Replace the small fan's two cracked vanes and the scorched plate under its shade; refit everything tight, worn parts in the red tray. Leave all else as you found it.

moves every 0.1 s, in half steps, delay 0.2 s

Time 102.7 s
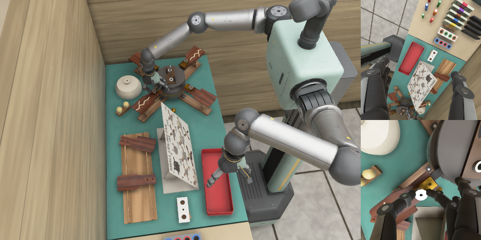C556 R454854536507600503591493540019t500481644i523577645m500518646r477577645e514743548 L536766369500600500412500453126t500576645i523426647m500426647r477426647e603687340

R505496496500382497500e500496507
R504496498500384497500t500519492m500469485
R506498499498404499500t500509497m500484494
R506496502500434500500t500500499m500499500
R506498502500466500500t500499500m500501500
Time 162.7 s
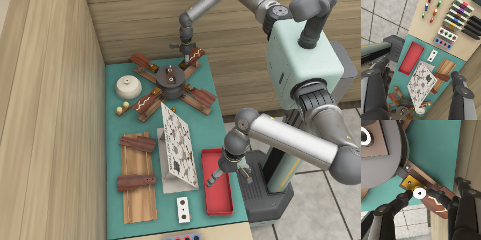C556 R499853596500600507494493600030t500474645i523578645m500522646r477578645e555734608 L536766369500600500412500453126t500576645i523426647m500426647r477426647e603687340

R501498498500618500500i500514490r500516490
R501498498502618501500i500510492m500501500e490506493
R503498500502616501500r500506495
R502498501499616502500r500503497
R503500500499616502500i500502499r500502498
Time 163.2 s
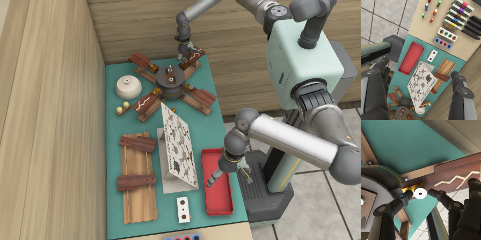C556 R499853596506600503588493547032t500474645i523598632m500524646r477599632e553737606 L536766369500600500412500453126t500576645i523426647m500426647r477426647e603687340

R503498500502616501500r500502498
R503498500502614501500i500502499
R503498500500616500500e511504505
R503500500500616500500
R501498498500616500500
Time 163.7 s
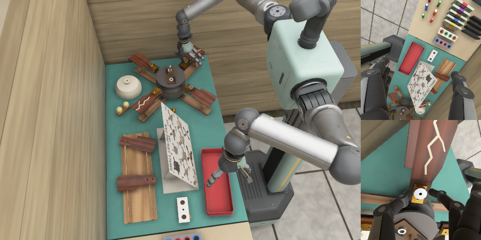C556 R499853596505600496583493444033t500474645i523603629m500524646r477602629e556739608 L536766369500600500412500453126t500576645i523426647m500426647r477426647e603687340

R501498498502616501500
R503498500500616503500
R503498500500614503500e514496508
R504498498500616500500
R502498497500616500500
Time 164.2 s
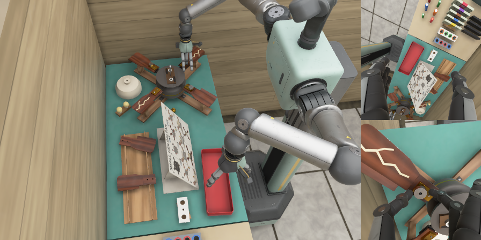C556 R499853596499600493490493401033t500474645i523603629m500524646r477602629e562740611 L536766369500600500412500453126t500576645i523426647m500426647r477426647e603687340

R503500500502616501500
R501498498500616503500
R503498500499618502500
R503498500499618502500
R503498500502616501500
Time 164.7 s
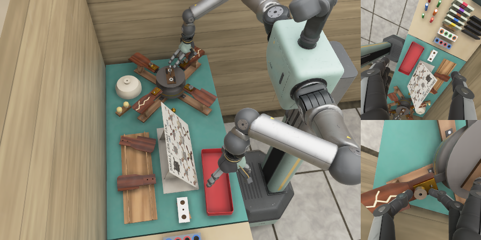C556 R499853596493600498408493462033t500474645i523603629m500524646r477602629e564740612 L536766369500600500412500453126t500576645i523426647m500426647r477426647e603687340

R501498498502616501500e489504495
R501498498500616500500
R501498498500600500500t500503500m500497500
R501498498500568500500t500504500m500496500
R503498500502538501500t500504500m500496500
